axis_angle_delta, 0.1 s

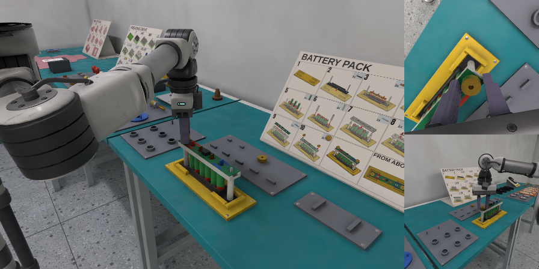R 562 -173 94, 1 0 -100, 61 80 0, 32. Base. Camera 230 -702 409, 53 72 -45, 80 -59 -1

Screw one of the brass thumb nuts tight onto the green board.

position: 0.0 0.0 0.0; rotation: -0.02 0.01 1.00 26.0; gripper: 1.3
base: 0.0 0.0 0.0
